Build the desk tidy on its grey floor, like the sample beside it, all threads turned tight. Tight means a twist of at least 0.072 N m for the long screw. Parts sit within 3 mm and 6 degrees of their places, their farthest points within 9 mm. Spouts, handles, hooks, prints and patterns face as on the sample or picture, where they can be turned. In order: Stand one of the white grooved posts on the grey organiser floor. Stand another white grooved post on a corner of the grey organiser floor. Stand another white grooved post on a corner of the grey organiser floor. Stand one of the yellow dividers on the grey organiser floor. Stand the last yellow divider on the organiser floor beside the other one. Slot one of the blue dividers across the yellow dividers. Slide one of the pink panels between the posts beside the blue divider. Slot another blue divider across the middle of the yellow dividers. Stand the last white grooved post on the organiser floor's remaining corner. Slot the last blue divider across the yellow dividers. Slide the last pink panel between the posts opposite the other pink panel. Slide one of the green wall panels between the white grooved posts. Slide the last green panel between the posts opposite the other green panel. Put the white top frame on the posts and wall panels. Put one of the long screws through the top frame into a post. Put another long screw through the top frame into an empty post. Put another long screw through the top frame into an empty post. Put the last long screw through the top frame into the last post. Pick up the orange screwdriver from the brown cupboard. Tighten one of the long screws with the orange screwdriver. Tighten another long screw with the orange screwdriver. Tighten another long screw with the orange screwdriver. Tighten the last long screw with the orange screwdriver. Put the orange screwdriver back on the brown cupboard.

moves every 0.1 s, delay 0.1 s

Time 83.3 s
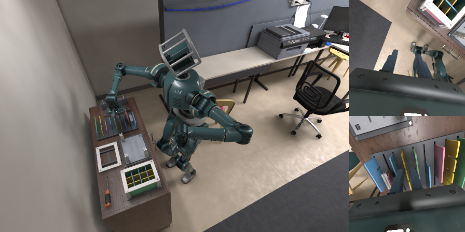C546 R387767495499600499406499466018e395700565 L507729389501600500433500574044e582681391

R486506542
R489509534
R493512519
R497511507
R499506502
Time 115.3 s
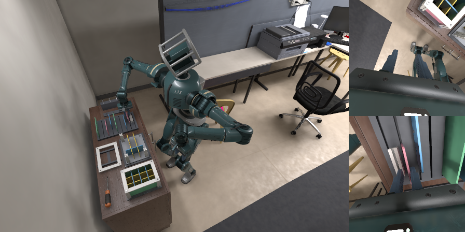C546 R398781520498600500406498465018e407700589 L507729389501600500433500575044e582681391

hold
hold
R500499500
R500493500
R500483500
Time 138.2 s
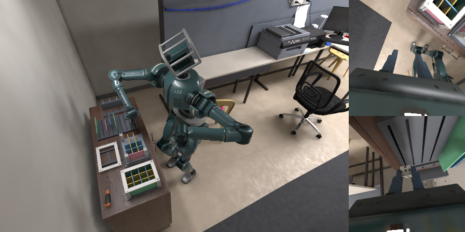C546 R411773506477580556406497466022e393694532 L507729389501600500433500575044e582681390

R509496484483499492500
R509497484483499493500
R509497484483500493500
R509496484483500492500
R509496483482500492500
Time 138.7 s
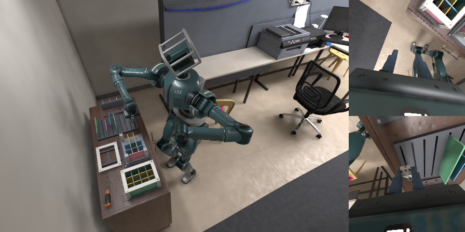C546 R415770497488595527406498466022e392691544 L507729389501600500433500575044e582681390

R509496483482500492500
R509495484483500493500
R509495484483500493500
R509495484483500492500
R509494484483499492500
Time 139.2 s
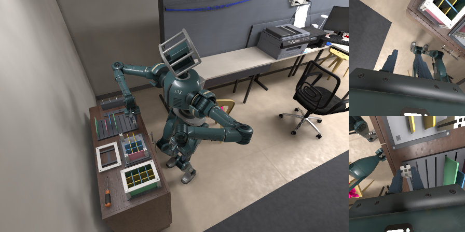C546 R419768489499600498406498467022e393693557 L507729389501600500433500575044e582681390

R509494483482499493500
R510494484482500493500
R509493484483500492500
R509494484483500492500
R509495484483500493500e505504515
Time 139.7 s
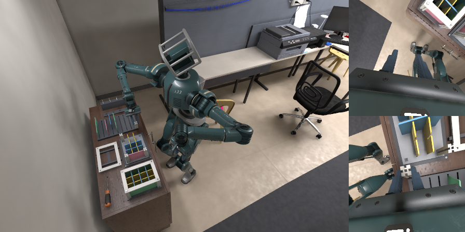C546 R424764480513592463406499466022e396697569 L507729389501600500433500574044e582681390

R508498486484500493500
R506503488486500494500
R504514492491500496500
R503522496496500498500
R501523499
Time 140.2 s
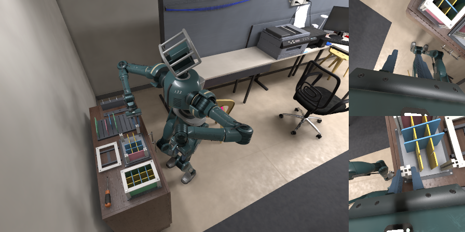C546 R427766474520580443406499466022e398700574 L507729389501600500433500575044e582681390

R500518500
R500510500
hold
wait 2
R500501500
R500503500
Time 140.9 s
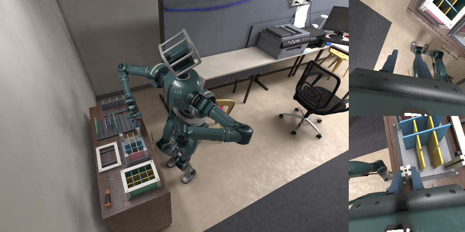C546 R427774474520579442406500466022e398704572 L507729389501600500433500575044e582681390

R500504500
R500504500
R500505500
R500505500
R500504500
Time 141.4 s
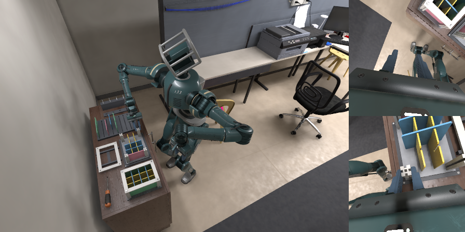C546 R427776473520579443406499466022e398704572 L507729389501600500433500575044e582681390

R500504500
R500503500
hold
R500500500
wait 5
R500500500500500500510
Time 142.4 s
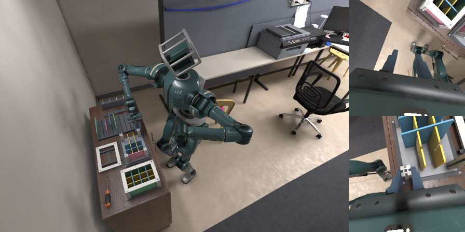C546 R427777473520579443406499466022e398705571 L507729389501600500433500575044e582681390

hold
hold
hold
R500496501
R500490501
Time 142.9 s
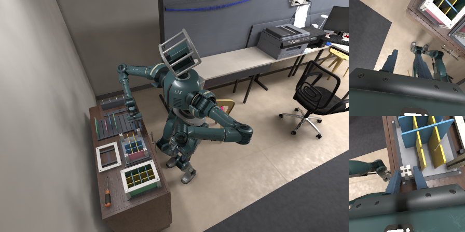C546 R427777473521579443406500466032e398705571 L507729389501600500433500575044e582681390

R498482501501500501500
R496476501
R486479506504500502486
R471487515508500503500
R458494521511500504500
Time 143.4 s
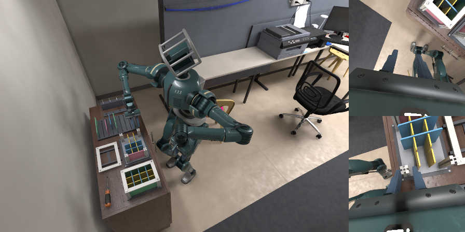C546 R423767476519582446406499466023e399701574 L507729389501600500433500575044e582681390

R452499523513500505500
R450502524514500506500
R450502524514500506500
R449502525514500506500e498493497
R449501525514500506500
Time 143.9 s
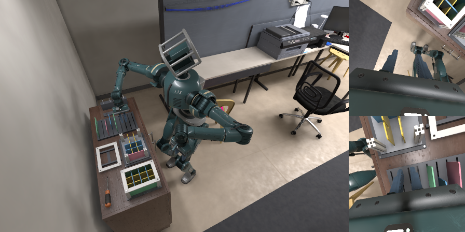C546 R397767489511594467406499466018e401698579 L507729389501600500433500575044e582681390

R450502525514500506500
R450502524514500506500
R452504523514500506500
R456508522513500506500
R466513517510500505500e495498487 Le500500501
